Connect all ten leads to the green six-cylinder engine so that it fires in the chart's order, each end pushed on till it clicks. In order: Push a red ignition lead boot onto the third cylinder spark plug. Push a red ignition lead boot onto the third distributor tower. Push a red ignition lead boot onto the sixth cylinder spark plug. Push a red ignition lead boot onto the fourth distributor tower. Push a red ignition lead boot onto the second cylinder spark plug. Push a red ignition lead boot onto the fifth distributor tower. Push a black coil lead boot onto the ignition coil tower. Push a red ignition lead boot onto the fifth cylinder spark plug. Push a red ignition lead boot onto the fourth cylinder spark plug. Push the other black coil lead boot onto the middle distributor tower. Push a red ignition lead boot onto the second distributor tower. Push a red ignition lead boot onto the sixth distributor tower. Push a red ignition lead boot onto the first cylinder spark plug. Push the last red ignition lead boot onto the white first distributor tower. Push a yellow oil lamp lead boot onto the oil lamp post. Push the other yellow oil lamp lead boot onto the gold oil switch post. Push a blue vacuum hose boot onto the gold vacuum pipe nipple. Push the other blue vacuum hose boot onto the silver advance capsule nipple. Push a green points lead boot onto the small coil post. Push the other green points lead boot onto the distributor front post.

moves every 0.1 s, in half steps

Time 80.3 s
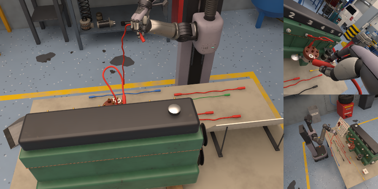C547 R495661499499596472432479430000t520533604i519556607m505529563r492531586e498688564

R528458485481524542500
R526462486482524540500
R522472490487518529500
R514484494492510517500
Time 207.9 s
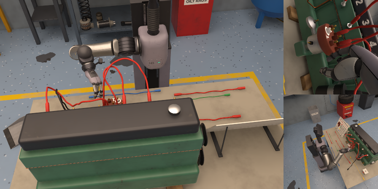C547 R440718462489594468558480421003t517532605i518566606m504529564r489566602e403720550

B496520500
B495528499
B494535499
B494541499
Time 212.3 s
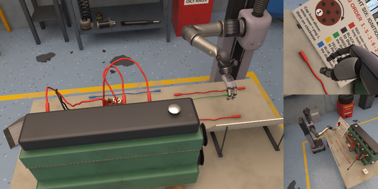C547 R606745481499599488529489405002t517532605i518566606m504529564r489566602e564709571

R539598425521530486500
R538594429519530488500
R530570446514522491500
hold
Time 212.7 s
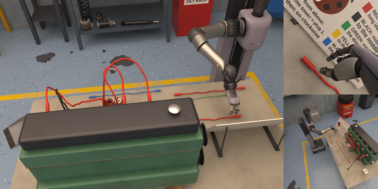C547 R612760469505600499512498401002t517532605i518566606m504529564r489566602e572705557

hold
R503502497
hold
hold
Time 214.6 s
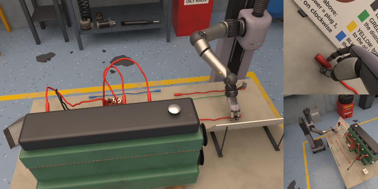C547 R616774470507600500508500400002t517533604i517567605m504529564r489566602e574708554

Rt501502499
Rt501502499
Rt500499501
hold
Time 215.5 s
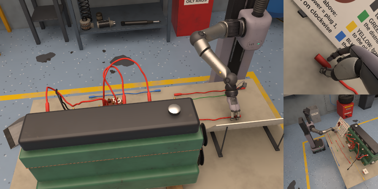C547 R616773469507600500508500400002t517533605i517566605m504529564r489566602e574708554

Ri502496501
Ri501496501
Ri500496501
Ri500495500
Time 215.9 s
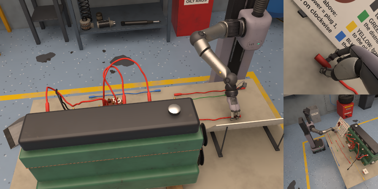C547 R616773469507600500508500400000t517532605i519561607m504529564r489566602e574708554

Ri499494500
Ri499493499
Ri499493499
Rt499501499i500492498
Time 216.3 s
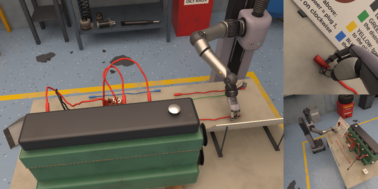C547 R616773469507600500508500400000t517531605i518556607m504529564r489566602e574708554

Rt499502499
Rt499504499
Rt501507498
Rt502509497i499496499
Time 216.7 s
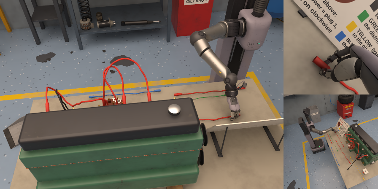C547 R616773469507600500508500400000t516530605i519553606m504529564r489566602e574708554

hold
hold
hold
hold
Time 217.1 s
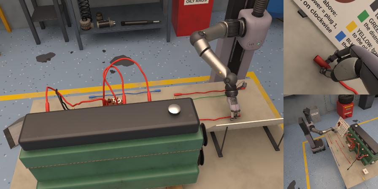C547 R616773469507600500508500400000t517532604i518555606m504529564r489566602e574708554

hold
Rt500503500i500494499
Rt500505500i500492498
Rt500507499
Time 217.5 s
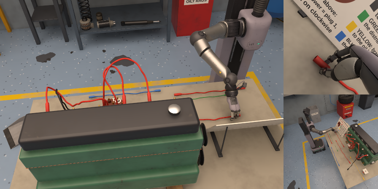C547 R616773469507600500508500400000t517531606i519554606m504529564r489566602e574708554

Rt501511497
Rt502512496
Rt502511496
Rt502509496
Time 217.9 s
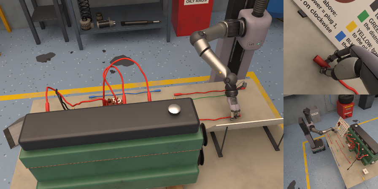C547 R616773469507600500508500400000t517533605i519555606m504529564r489566602e574708554

hold
hold
hold
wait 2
R501496501500500497500
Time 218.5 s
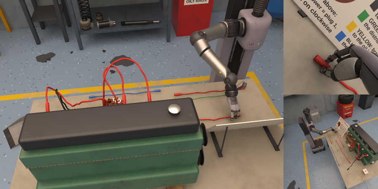C547 R616773469507600500508500400000t517533604i519555606m504529564r489566602e574708554

R499494501502500486500
R497490500503500470500
R494488500504500457500
R494486500503500452500
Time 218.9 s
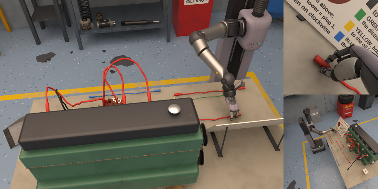C547 R616773470518598502508501400000t517533604i519555606m504529564r489566602e572709556

R493486499503500449500
R493486499502500448500
R493486499503500446500
R493486499503502446500
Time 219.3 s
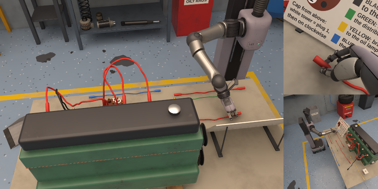C547 R616771470544590504508500400000t517533604i519555606m504529564r489566602e570714559

R493486499503502446500
R494488500503502446500
R496488499503500446500
R497488500505500447500
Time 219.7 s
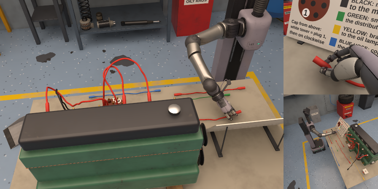C547 R615769469568573505508500400000t517533604i519555606m504529564r489566602e568719561

R497488500505500447500
R499488501505500447500
R500488500503500446500
R500490500503500449500
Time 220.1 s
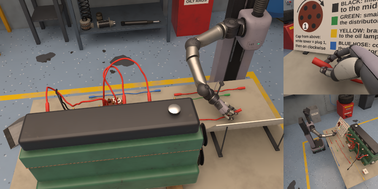C547 R616766470585552507508500400000t518534604i519555606m504529564r489566602e569724560

R500492500502502462500
hold
hold
hold
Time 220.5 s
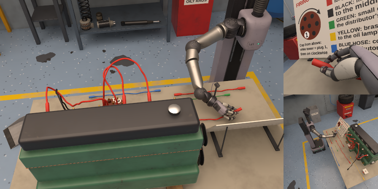C547 R616765469593537507507500400000t518534604i519555606m504529564r489566602e570727560

R501498501
hold
hold
Rt498500501r500494500
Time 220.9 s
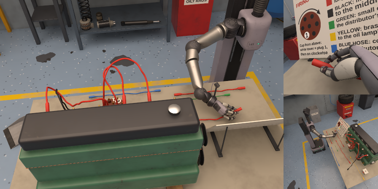C547 R616765469593537507507500400000t518534604i519554606m504529564r489566602e570727560

Rr498496501
Rt497500501r499492498
Rt498504499r499492498
Rt501508498r500492498
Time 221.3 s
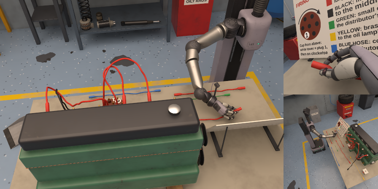C547 R616765469593537507507500400000t515530606i519552606m504529564r488558601e570727560

Rt502508497i499494499r501492497
Rt502508497r501493497
Rr501493497
Rt502510496r501493497
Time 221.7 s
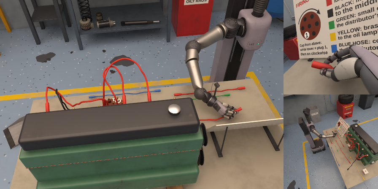C547 R616765469593537507507500400000t515531605i519553607m504529564r489549598e570727560

hold
hold
Rt502503500r501496500
Rt503505499r501494496
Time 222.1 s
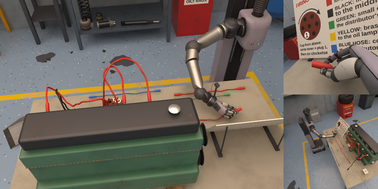C547 R616765469593537507507500400000t516531605i519554607m504529564r490544596e570727560

Rt504508499r501493496
Rt503513497r501494496
Rt502516495r501494495
Rt501515495r501494495
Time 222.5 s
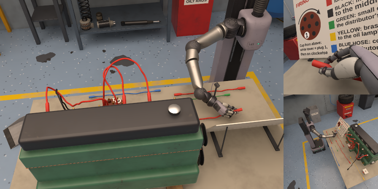C547 R615765469593537507507500400000t518531606i519554607m504529564r491536591e570727560

Rt501511496r501494495
Rt501509496r501495495
hold
hold
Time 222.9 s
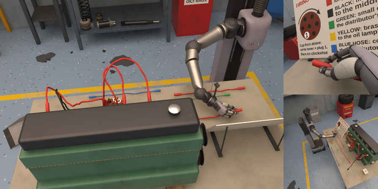C547 R616765469593537507507500400000t519532605i518555607m504529563r492532587e570727560

hold
R488472510
R475444518501502501500
R460412526506504505500
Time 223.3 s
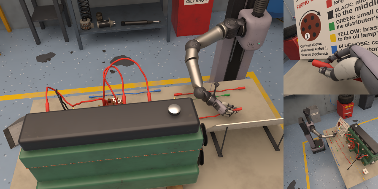C547 R614762470593537507507500400000t519532605i518554607m504529563r492532587e569726561

R453392530510508509500
R451376533516514515500
R451368533521518519500
R451360536522520520500
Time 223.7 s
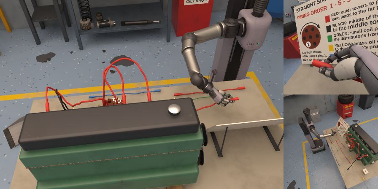C547 R607745475591542505501508400000t519532605i518554607m504529563r492532587e564719570

R449358535525520520500
R449356535525520520500
R448356534525522520500
R449356532524522522500e503474494
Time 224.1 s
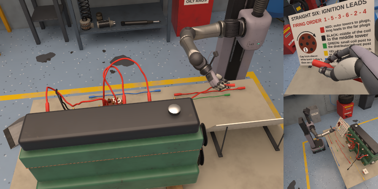C547 R599724480586551501489520403000t519532605i518554607m504529563r492531586e562714576

R449356532524522522500
R451358533525522523500
R453364533525520520500
R469398526519514515500
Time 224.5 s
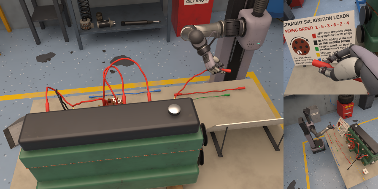C547 R590702485579561498475530408000t519532605i518554607m504529563r492531586e564708572

R484438515
hold
hold
hold
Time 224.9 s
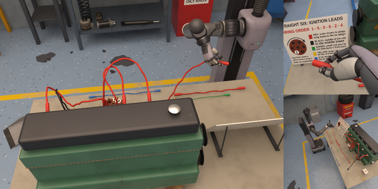C547 R588695487577563499471534411000t519532605i518554607m504529563r492531586e566704569

hold
hold
hold
hold
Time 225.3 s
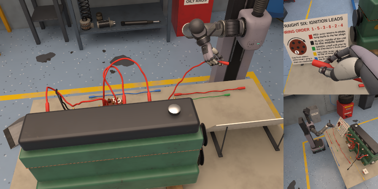C547 R588695487577563499471534411000t519532605i518554607m504529563r492531586e566704569

hold
B500496500
B501488500
R499500501 B502480500
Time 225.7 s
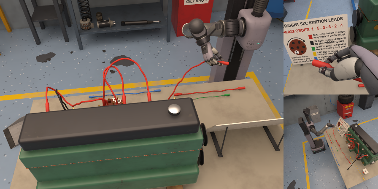C547 R587695487577564499471534410000t519532605i518554607m504529563r492531586e564704569

B503472500
B504464500
B505457501
B505451501
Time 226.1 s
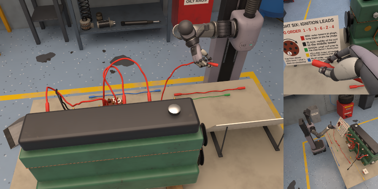C547 R572695484577563499471534410000t519532605i518554607m504529563r492531586e550704567

B506445500
B506439500
B507434500
B507431501
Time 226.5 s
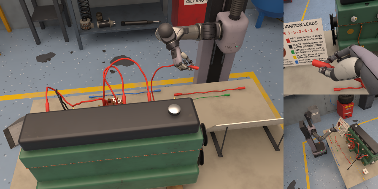C547 R548695480577563499471534410000t519532605i518554607m504529563r492530586e526704563

B508428501
B508426501
B508425500
B507425500
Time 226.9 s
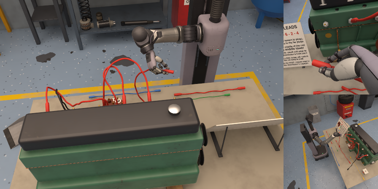C547 R518695474577563499471534410000t519532605i519554607m504529563r492530586e497704557

B507425501
B508426501
B508429501
B507433500
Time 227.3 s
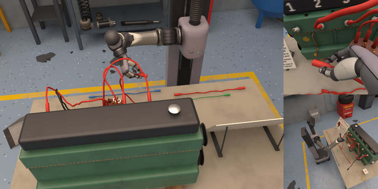C547 R488695469577563499472534410000t520532605i519554607m504529563r492531586e467704552

B506437500
B506442500
B506447501
B505454501
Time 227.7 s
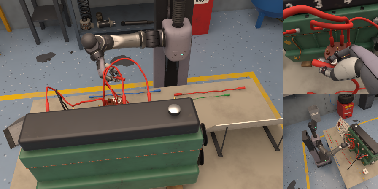C547 R467695465577563500472534410000t520532605i519554607m504529563r492531586e443704547

B504461500
B503468500
B502475500
B502483500
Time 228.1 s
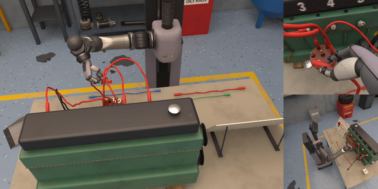C547 R451695462577563500472534410000t520532605i519554607m504529563r492531586e429704545

hold
hold
hold
hold
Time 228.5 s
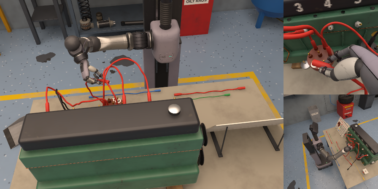C547 R450695462577563500472534410000t520532605i519554607m504529563r492530586e427704544

hold
hold
hold
hold
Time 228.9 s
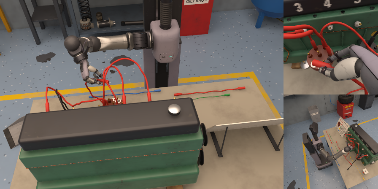C547 R449695462577563500472534410000t520532605i519554607m504529563r492530586e427704544

R501486493501508514500
R499474483504514528500
R499462475505520539500
R500456470505524545500
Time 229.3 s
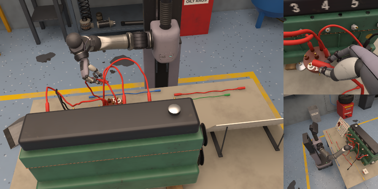C547 R449693460570571497464532413000t520532605i519554607m504529563r492530586e429701542

R500456470505526545500
R499456472502528545500
R499456472502528545500
R500456470499528545500
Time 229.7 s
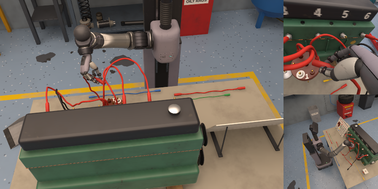C547 R447687455551586490445523420000t520532605i519554607m504529563r492530586e435693537

R500456470498528544500
R500458470495530544500
R499458472495530544500
R502458472493530543500
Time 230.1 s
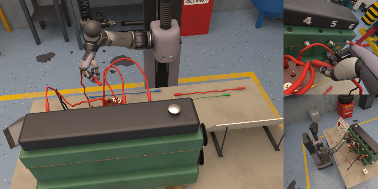C547 R446681450528595483430507429000t520532605i519554607m504529563r492530586e441685533

R502458472492530541500e546470474
R502460472489532542500
R500460470488532540500
R500462470486530542500
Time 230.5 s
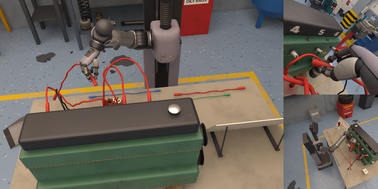C547 R445675445503597476419488442000t520532605i519554607m504529563r492530586e448681529

R500462470485530540500
R499466472483528539500
R490480475486526533500
R478500477487520526500
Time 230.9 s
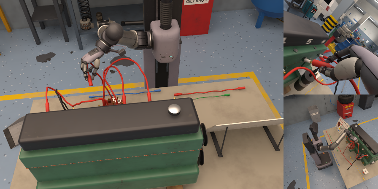C547 R443670440479593470416467457000t520532605i519555607m504529563r492530586e455678526

R461528481492514517500
R445552483
R434568486
R432578489e448546509
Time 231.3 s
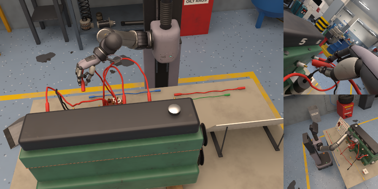C547 R437674437471590468416460463000t520532605i519555607m504529563r492530586e452681525

R430580491499500501500
R433578490
R452556494
R473532497
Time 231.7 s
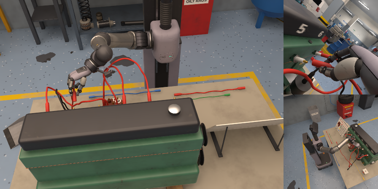C547 R425688435470590468416459463000t520532605i519555607m504529563r492530586e445687527

hold
hold
hold
hold
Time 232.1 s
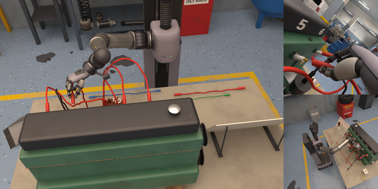C547 R424690435470590468417459463000t520532605i519555607m504529563r492530586e444688528

hold
hold
R503496503
hold
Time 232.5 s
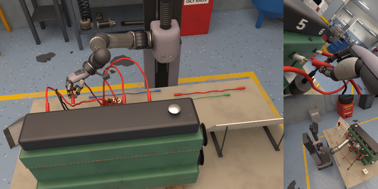C547 R424690435470590468416459463000t520532605i519555607m504529563r492530586e444688528

hold
hold
hold
R504502496500502503500
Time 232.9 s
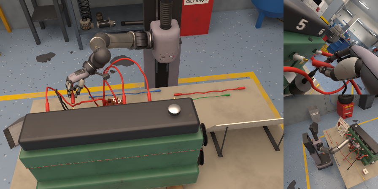C547 R424690435470590468416459463000t520532605i519555607m504529563r492530586e444688528

R506508487499506504500
R506512484
R506512484
R504510487
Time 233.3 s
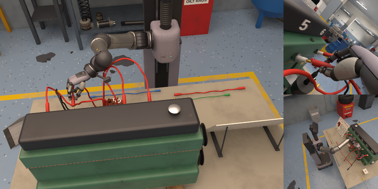C547 R424691433468589468416457465000t520532605i519555607m504529563r492530586e445688526

R502508489
R504508487
R505508486
R505508486
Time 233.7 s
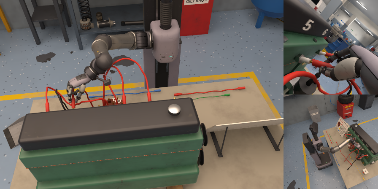C547 R425693431468589468416457466000t520532605i519555607m504529563r492530586e447689524

R501512484
R501514482
R502516480
R503516479
